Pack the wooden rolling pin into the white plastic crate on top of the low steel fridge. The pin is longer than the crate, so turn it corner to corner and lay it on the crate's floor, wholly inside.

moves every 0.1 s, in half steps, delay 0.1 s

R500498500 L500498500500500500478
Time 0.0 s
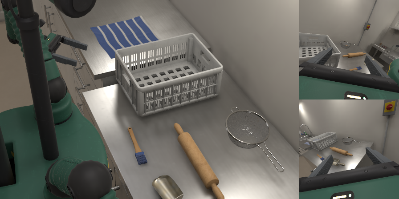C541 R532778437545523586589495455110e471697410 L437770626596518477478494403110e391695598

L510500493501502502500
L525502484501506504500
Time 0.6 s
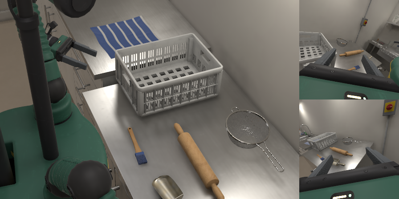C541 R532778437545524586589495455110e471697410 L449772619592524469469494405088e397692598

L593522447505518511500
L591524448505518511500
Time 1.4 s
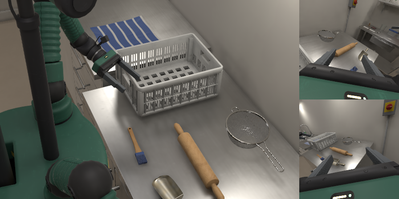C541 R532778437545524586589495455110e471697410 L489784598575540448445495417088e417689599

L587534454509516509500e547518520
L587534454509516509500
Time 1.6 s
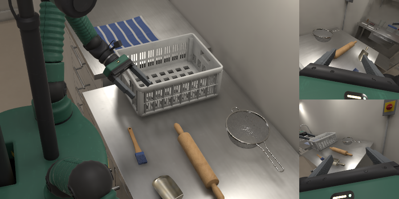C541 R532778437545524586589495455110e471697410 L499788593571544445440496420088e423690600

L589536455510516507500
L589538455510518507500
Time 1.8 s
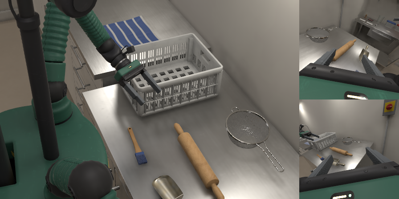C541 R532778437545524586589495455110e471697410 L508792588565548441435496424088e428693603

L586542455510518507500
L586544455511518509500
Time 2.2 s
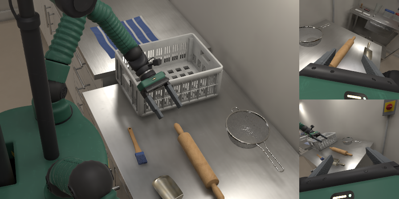C541 R532778437545524586589495455110e471697410 L527802578553556436425497434088e444700606

L579552455515522507500
L576558455515524507500
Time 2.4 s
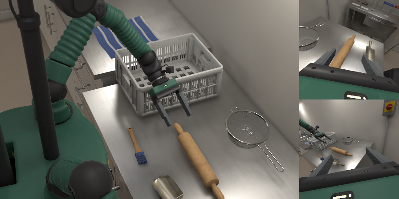C541 R532778437545524586589495455110e471697410 L535807573546560435419497441088e453704605

L565562457518524507500
L553566461519526506500
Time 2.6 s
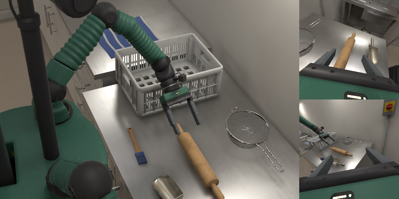C541 R532778437545524586589495455110e471697410 L541812569540563434415498447088e463710603

L536556468516524505500
L517542480512518503500
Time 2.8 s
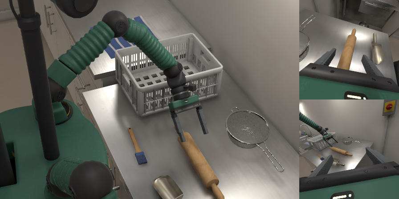C541 R532778437545524586589495455110e471697410 L547819565532569435411499455088e472716599

L506524491508510501500
hold
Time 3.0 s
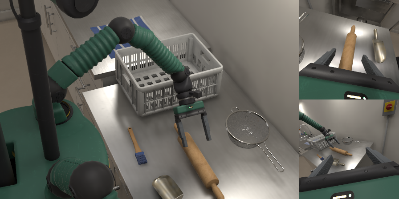C541 R532778437545524586589495455110e471697410 L550825562525572436407499463088e477720596

hold
hold
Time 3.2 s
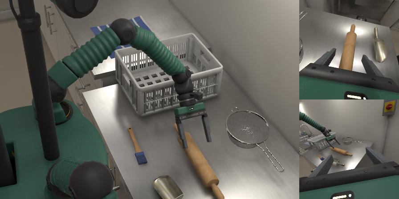C541 R532778437545524586589495455110e471697410 L550826561524573436407499464088e478721595

hold
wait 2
L497496502
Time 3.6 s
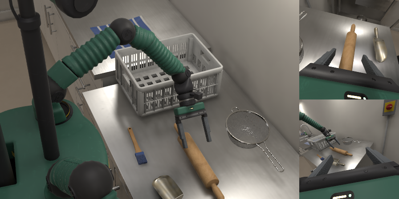C541 R532778437545523586589495455110e471697410 L550826562525573436407500464088e478721595

L495494504
hold
hold
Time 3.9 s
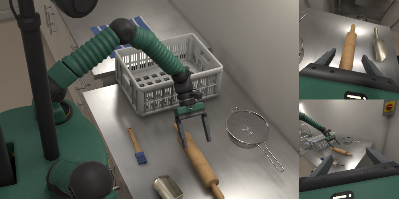C541 R532778437545523586589495455110e471697410 L550826562525573436407500464088e478721595

L497500500
L499510496
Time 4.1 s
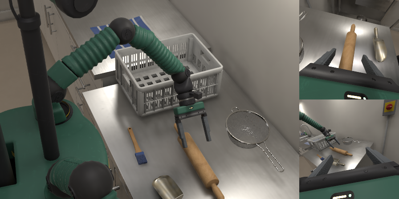C541 R532778437545523586589495455110e471697410 L550825562525573436407500464088e478721595

L503526490
L507548482
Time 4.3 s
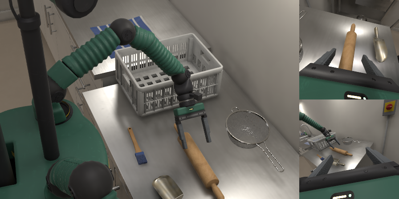C541 R532778437545523586589495455110e471697410 L550827561525573436407500464088e478721595

L510564476502498499500
L510564476
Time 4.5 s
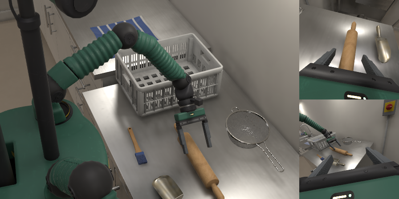C541 R532778437545524586589495455110e471697410 L551833559524573436407500464088e480725595

L507554480
L504542485
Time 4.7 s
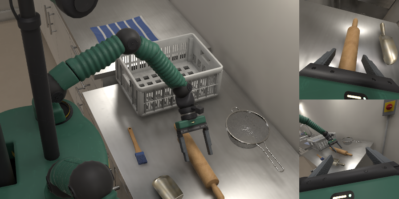C541 R532778437545524586589495455110e471697410 L552840556525573437407500463088e483730594

L503528490
L501514494
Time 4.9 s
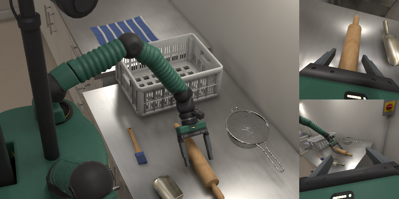C541 R532778437545524586589495455110e471697410 L553845555525573437407500463088e484735594

hold
hold
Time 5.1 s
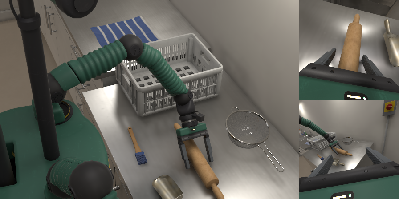C541 R532778437545524586589495455110e471697410 L553846554525573437407500463088e485736594

hold
L497496502500500500460
L497496502500500500460
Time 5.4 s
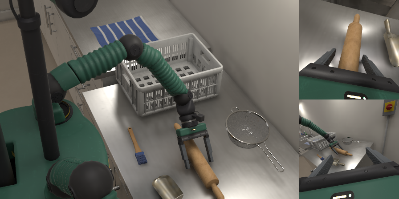C541 R532778437545523586589495455110e471697410 L553846554525573437407500463088e485736594

L498496501500500500460
L498498501500500500460
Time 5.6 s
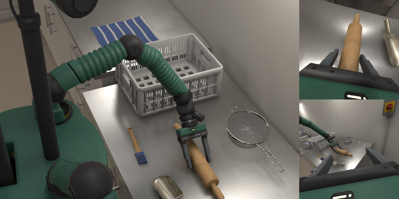C541 R532778437545523586589495455110e471697410 L553846554525574437407500463064e485736594

L498498501499500498490
L498498501499500498490
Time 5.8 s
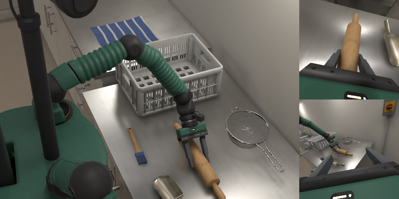C541 R532778437545523586589495455110e471697410 L553846554525574437407500463055e485736593

L498488501500500500490
L498470501
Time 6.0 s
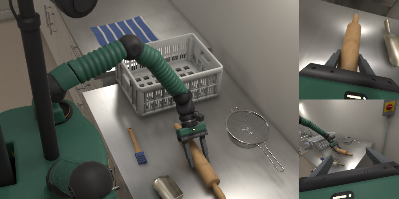C541 R532778437545523586589495455110e471697410 L553846554526573437407500463055e485736594

L498440504
L494410509
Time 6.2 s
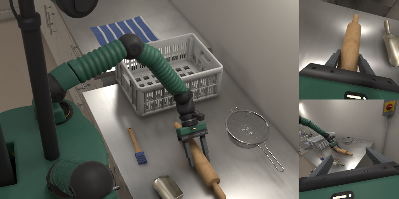C541 R532778437545524586589495455110e471697410 L553844554525574437407500463055e484734593

L491390519499496498500
L490388530499494498500
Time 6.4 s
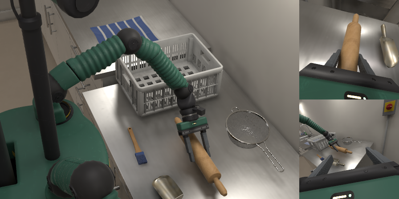C541 R532778437545524586589495455110e471697410 L553836555526574437407500462055e482728593

L489394545498490501500
L486400559498488501500
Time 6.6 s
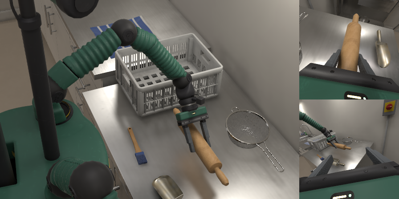C541 R532778437545523586589495455110e471697410 L553824558528574438408501460055e478719593

L484412573498484501500
L481424586499482498500
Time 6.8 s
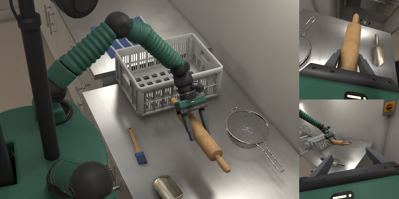C541 R532778437545523586589495455110e471697410 L552814564530574440410500455055e473712593

L478436595499480498500
L477448604500478500500
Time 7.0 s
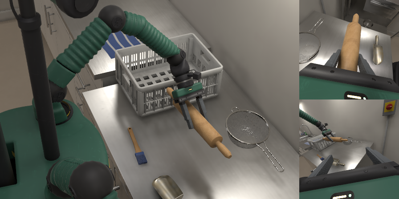C541 R532778437545523586589495455110e471697410 L550807572535573441414500449055e468707594

L476460607500476500500
L477468608500474500500
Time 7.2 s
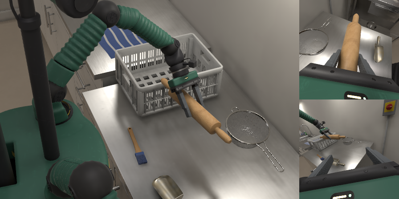C541 R532778437545523586589495455110e471697410 L548802583539573444418500443055e464704595

L477476611500474500500
L477480611500476500500
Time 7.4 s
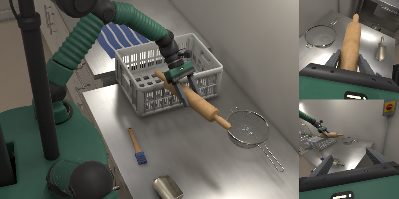C541 R532778437545523586589495455110e471697410 L546799594544573448424500435055e460702597

L474484610500476500500
L475488612500474500500
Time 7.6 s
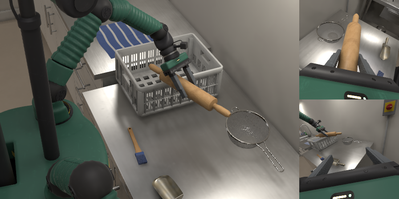C541 R532778437545524586589495455110e471697410 L544797603548573452429500430055e458703600

L475492612500474500500
L475492612500474500500
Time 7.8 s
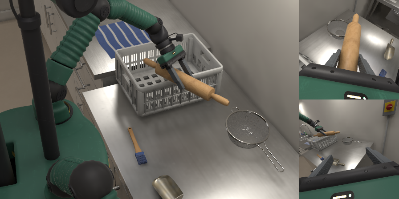C541 R532778437545524586589495455110e471697410 L541796618553573457437500422055e456704603

L474492610502474499500
L474494610502474499500
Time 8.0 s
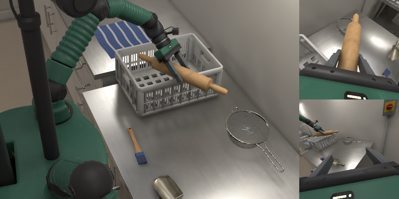C541 R532778437545524586589495455110e471697410 L539796630556573462445499417055e454706606

L473494612502474499500
L474494610502474499500
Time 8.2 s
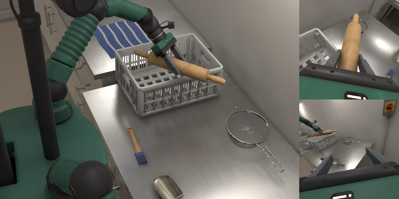C541 R532778437545524586589495455110e471697410 L536796642560573468453500412055e453709609

L476494609500474500500
L476494607500474500500
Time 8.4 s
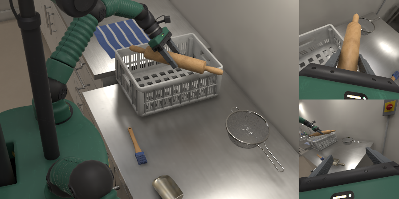C541 R532778437545524586589495455110e471697410 L534796654563573474461500408055e451712612

L479494590502478499500
L482494567502484499500
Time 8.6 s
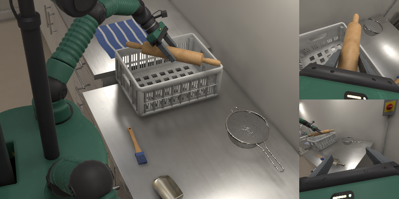C541 R532778437545524586589495455110e471697410 L531796665565573479470499405055e451717616

L489492540502490499500
L495492514
